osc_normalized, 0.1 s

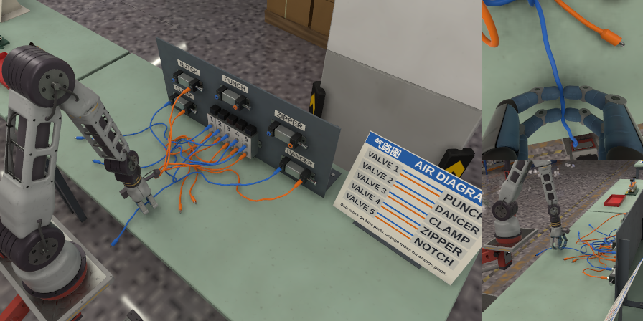R 623 22 19, 10 -2 -99, -21 -98 0, 2, tips 18 -10 129, 18 8 129, -18 9 129, -18 -9 129. Base. Camera 278 -740 1089, 50 45 -74, 65 -76 -2

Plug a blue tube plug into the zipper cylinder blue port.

[0.000, 0.000, 0.000, 0.000, 0.000, 0.000, 1.00, 0.000, 0.007, -0.001, 0.000, 0.000, 0.000, 0.000, 0.000, 0.000, 0.000, 0.000, 0.000, 0.000, 0.000, 0.000]
